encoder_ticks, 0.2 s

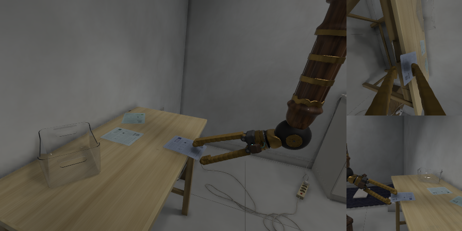R joints -5 39 136 -35 -57 93, 805 218 1, 68 53 -50, 40 31 87, 56. Camera 299 599 395, 84 -40 -37, -41 -91 6
1993,2497,3600,1655,1405,3104,56

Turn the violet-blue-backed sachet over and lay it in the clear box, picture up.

1982,2497,3581,1659,1421,3115,16
